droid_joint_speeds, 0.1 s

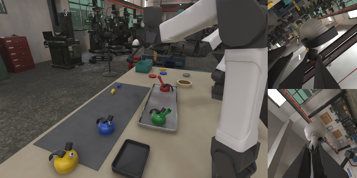R joints 39 -15 144 -46 110 -67, 433 -125 262, 94 32 11, -4 43 -90, 23. L joints 36 10 102 -20 59 -47, 471 -74 292, 39 -92 -2, 64 25 73, 18. Camera 178 583 363, 41 -81 -43, -89 -46 1

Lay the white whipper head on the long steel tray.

[-0.26, -0.23, 0.00, 0.23, -0.52, 1.28, 0.80, 0.00, 0.00, 0.00, 0.01, 0.01, 0.00, 0.90]
